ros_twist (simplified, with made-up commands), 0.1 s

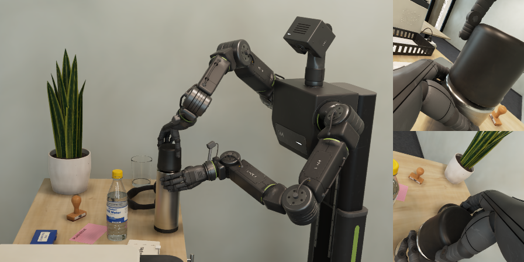R 561 -9 273, 1 0 -100, 36 -93 1, 68, tips 15 0 105, 18 80 105, 3 81 105, -11 76 102, -23 77 91. L 560 -8 183, 66 -67 -34, -72 -69 -6, 70, tips 10 3 105, 17 -80 107, 3 -78 107, -11 -77 103, -23 -79 90. Camera 1202 1674 851, -38 -88 -27, -92 39 4

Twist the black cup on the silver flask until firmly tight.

right_twist: {linear: {x: 0.000, y: 0.000, z: 0.000}, angular: {x: 0.00, y: 0.00, z: 0.00}}
right_gripper: {position: 0.053}
right_thumb: {thumb_x: 0.000, thumb_y: 0.000, thumb_z: 0.000}
right_index: {index_x: 0.000, index_y: 0.000, index_z: 0.000}
right_middle: {middle_x: 0.000, middle_y: 0.000, middle_z: 0.000}
right_ring: {ring_x: 0.000, ring_y: 0.000, ring_z: 0.000}
right_little: {little_x: 0.000, little_y: 0.000, little_z: 0.000}
left_twist: {linear: {x: 0.000, y: 0.000, z: 0.000}, angular: {x: 0.00, y: 0.00, z: 0.00}}
left_gripper: {position: 0.055}
left_thumb: {thumb_x: 0.000, thumb_y: 0.000, thumb_z: 0.000}
left_index: {index_x: 0.000, index_y: 0.000, index_z: 0.000}
left_middle: {middle_x: 0.000, middle_y: 0.000, middle_z: 0.000}
left_ring: {ring_x: 0.000, ring_y: 0.000, ring_z: 0.000}
left_little: {little_x: 0.000, little_y: 0.000, little_z: 0.000}
